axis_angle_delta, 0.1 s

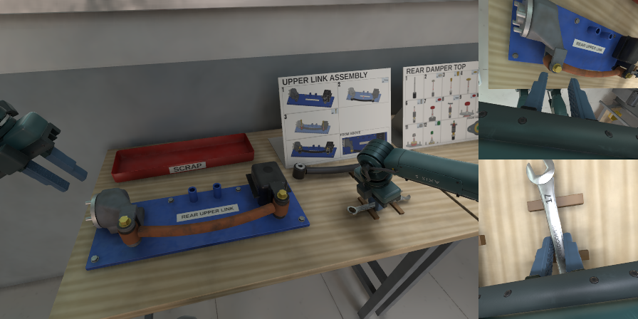R 473 -488 17, 4 -40 -91, -99 -11 0, 17. L 489 227 233, 7 -43 -90, 7 -90 43, 32. Base. Head -11 39. Camera 113 -17 538, 76 -15 -63, -20 -98 0

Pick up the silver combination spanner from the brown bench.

right position: 0.0 0.3 2.7; rotation: -0.01 -0.05 1.00 1.5; gripper: 0.0
left position: 0.0 0.0 0.0
base: 0.0 0.0 0.0
head: 0.1 0.0
